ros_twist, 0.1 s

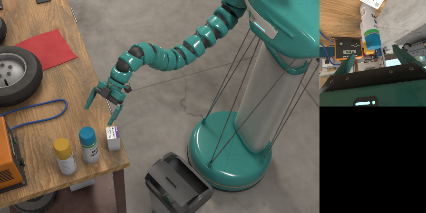R 852 126 1121, 65 40 -65, -52 86 0, 110. Camera 1001 1007 2428, -24 -52 -82, -93 36 4

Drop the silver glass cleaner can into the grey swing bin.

twist: {linear: {x: 0.078, y: 0.042, z: -0.068}, angular: {x: 0.00, y: 0.00, z: 0.00}}
gripper: {position: 0.110}
